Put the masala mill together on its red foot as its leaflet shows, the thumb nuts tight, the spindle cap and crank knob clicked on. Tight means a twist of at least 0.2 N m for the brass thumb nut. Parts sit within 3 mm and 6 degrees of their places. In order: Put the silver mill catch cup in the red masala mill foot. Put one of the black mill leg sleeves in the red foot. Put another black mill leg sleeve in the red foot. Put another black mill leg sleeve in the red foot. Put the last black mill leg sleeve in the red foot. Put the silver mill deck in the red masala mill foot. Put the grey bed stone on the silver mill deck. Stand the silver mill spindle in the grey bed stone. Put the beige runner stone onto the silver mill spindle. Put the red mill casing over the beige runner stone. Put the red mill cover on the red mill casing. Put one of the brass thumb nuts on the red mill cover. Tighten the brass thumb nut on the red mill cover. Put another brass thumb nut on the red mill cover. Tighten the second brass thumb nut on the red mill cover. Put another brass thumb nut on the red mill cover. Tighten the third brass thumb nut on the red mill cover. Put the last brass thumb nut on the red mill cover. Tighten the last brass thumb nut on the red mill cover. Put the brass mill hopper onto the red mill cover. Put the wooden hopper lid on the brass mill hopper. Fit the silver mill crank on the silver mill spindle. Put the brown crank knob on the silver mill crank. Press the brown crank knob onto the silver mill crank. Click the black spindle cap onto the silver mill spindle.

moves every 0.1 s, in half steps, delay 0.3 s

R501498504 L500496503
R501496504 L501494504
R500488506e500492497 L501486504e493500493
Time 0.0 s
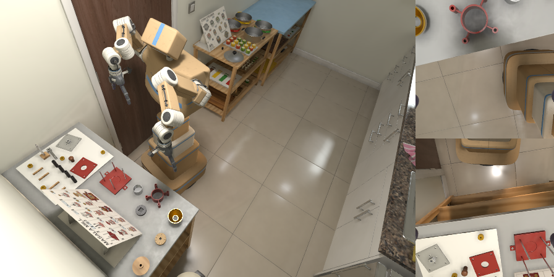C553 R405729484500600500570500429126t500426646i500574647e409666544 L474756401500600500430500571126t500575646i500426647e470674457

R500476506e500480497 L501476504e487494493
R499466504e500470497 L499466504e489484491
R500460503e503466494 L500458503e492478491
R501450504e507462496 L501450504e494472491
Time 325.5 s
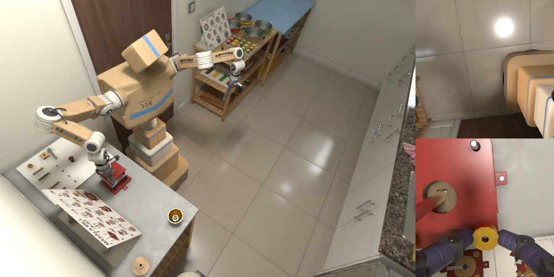C553 R400793389499600500566501425019t500482646i500518646e354699407 L566765541500600500436500423126t500575646i500426647e515691526

R500496503499494499500t500506498i500491497
R500496503499482499500t500501500i500499500
R500496503500442500500t500498500i500502500
R499496504500404500500t500497500i500503500
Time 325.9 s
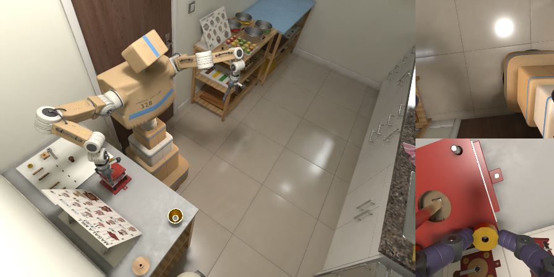C553 R400793389500600500558501419019t500482646i500518646e354699407 L566765541500600500436500423126t500575646i500426647e515691527

R499498504500388500500e511484503
R500498503500384500500
R499496501500382500500
R499496501500382500500t500499500
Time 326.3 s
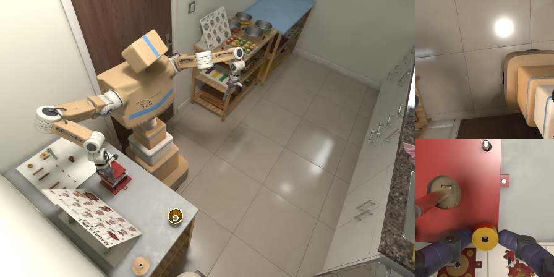C553 R400792389500600500586500449024t500480646i500520647e354698408 L566765541500600500436500423126t500575646i500426647e515691526

R500496503500384500500
R499496504500382500500
R499496504499382499500
R499496504499384499500
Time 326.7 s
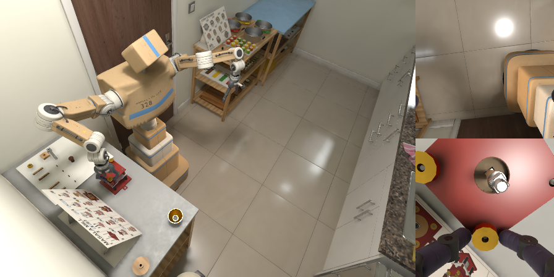C553 R400793389500600500594500535027t500478646i500521647e356695409 L566765541500600500436500423126t500575646i500426647e515691526

R500496503500382500500
R500498503499382501500
R500498503499384501500e514486503
R499496504500384500500
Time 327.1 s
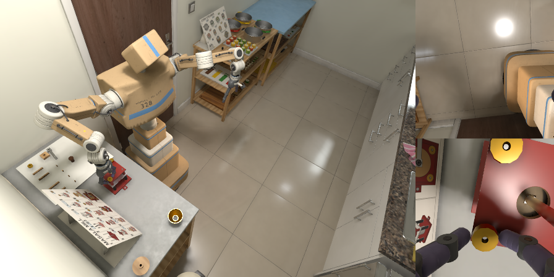C553 R400792389500600500532500595027t500478646i500522647e356693409 L566765541500600500436500423126t500575646i500426647e515691526

R499496504500386500500
R499496501500382500500
R499496501500384500500
R500496503500384500500e513486504
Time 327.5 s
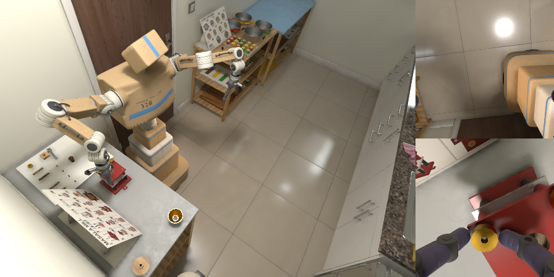C553 R400793389500600500447500585027t500478646i500522647e359691410 L566765541500600500436500423126t500575646i500426647e515691526

R499498504500382500500
R499498504500382500500
R500496503500382497500
R499496501500384500500
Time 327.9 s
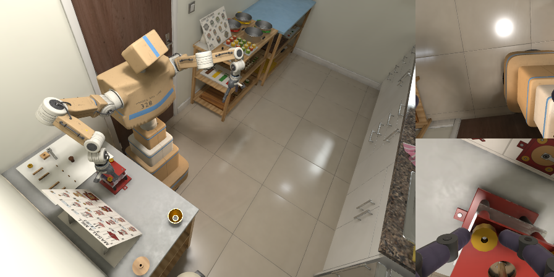C553 R400792389500600500401500512027t500478646i500522647e361688411 L566765541500600500436500423126t500575646i500426647e515691526

R499496501500382500500e517486503
R500496503500390500500
R500496503500432500500
R499498504500476500500
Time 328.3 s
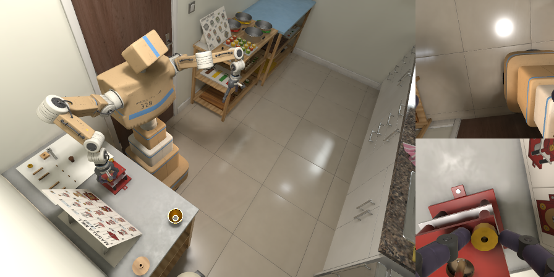C553 R399793389500600500428500431027t500478646i500522647e362687412 L566765541500600500436500423126t500575646i500426647e515691527

hold
hold
R500496503500508500500t500506499i500495500
R500496503500520500500
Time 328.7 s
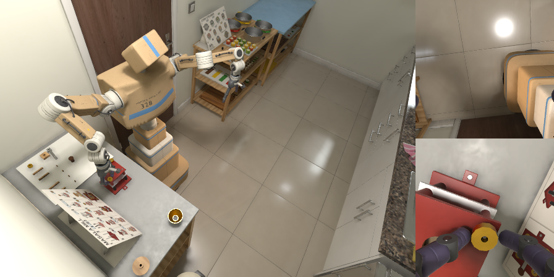C553 R400793389499600500473500404027t500478646i500522647e364685413 L566765541500600500436500423126t500575646i500426647e515691526

R500496503500556500500t500506500i500495500
R499496501499596499500t500503499i500496498
R499498501499614499500t500507497i500490496
R499498501500616500500t500511495i500485494
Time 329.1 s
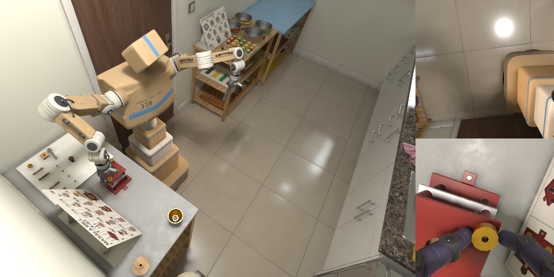C553 R400793390500600500467500406023t500480646i500520647e364685413 L566765541500600500436500423126t500575646i500426647e515691526

R499496501500616500500
R500496503500620500500t500511496i500485495
R500496503500616500500e501506496
R499496501500618500500
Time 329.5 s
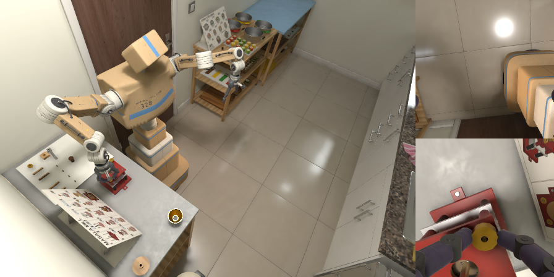C553 R400793389500600500410500457019t500482646i500518646e361687412 L566765541500600500436500423126t500575646i500426647e515691526

R499496501499620501500
R499496501499616501500
R497496503500616500500
R497496503500616500500
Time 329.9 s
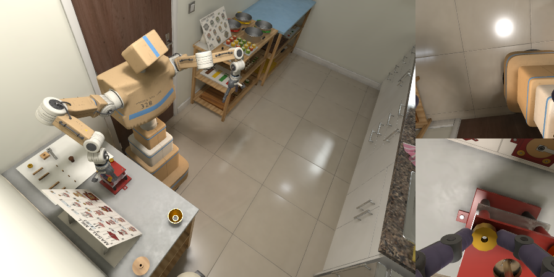C553 R400793390501600500410500544019t500482646i500517646e359689411 L566765541500600500436500423126t500575646i500426647e515691526

R497496503500618500500
R497496503500616500500
R497496503500620500500
R497496503500618500500e501504496
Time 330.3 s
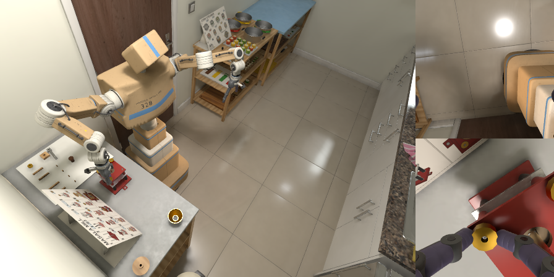C553 R400793389500600500478500598019t500482646i500517646e358692410 L566765541500600500436500423126t500575646i500426647e515691527

R497496503500616500500
R499496504500618500500
R499496504500620500500
R499496504500618500500
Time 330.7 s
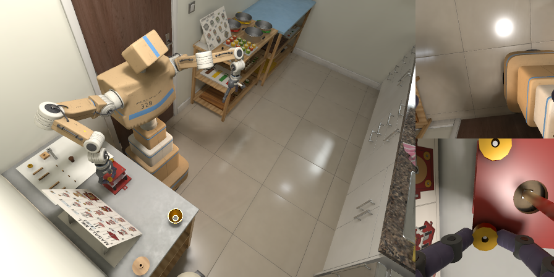C553 R400793389500600500561500579019t500482646i500518646e356694409 L566765541500600500436500423126t500575646i500426647e515691526

R499496504500618500500
R499496504500616500500
R499496504500618500500
R499496504500612500500
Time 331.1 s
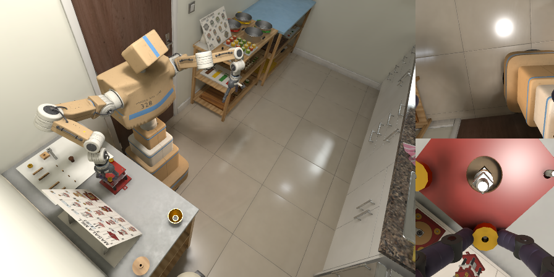C553 R400793389500600500600500501019t500482646i500518646e355696408 L566765541500600500436500423126t500575646i500426647e515691526

R500496503500568500500
hold
R499494504500504500500t500509497i500487495
Rt500505498i500492497
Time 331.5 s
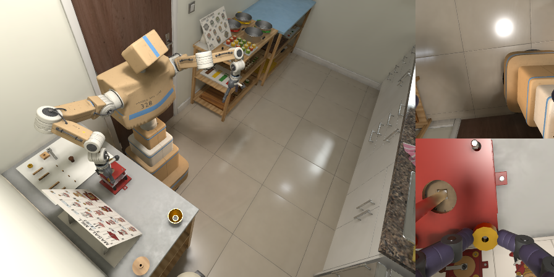C553 R400793389500600500567500425019t500482646i500518646e354699407 L566765541500600500436500423126t500575646i500426647e515691526

R500496503t500504499i500494498
hold
hold
R499496504499494499500t500504498i500495498
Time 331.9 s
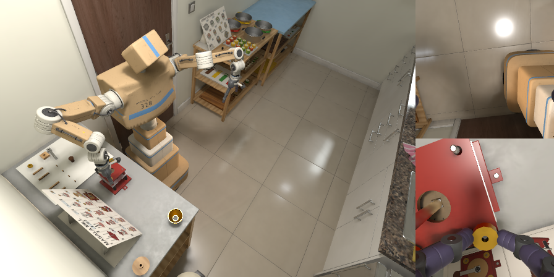C553 R400793389500600500558500418020t500482646i500518646e354699407 L566765541500600500436500423126t500575646i500426647e515691527

R499496504499480499500t500501499i500498499
R500496503500442500500t500499500i500501500
R500496503501404501500t500497500i500503500
R500496503500386500500e514484503
